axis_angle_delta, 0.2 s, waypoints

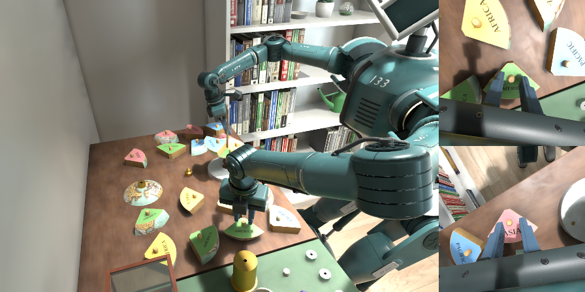R 476 -250 75, -34 -2 -94, -4 100 -1, 26. L 433 187 54, -5 -17 -98, -96 26 0, 26. Base. Camera 481 727 616, 2 -85 -53, -100 -3 -1

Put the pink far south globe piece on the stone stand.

right position: 0.0 0.0 0.0
left position: 0.0 -0.1 -0.8; rotation: -0.03 -0.05 1.00 0.2
base: 0.0 0.0 0.0
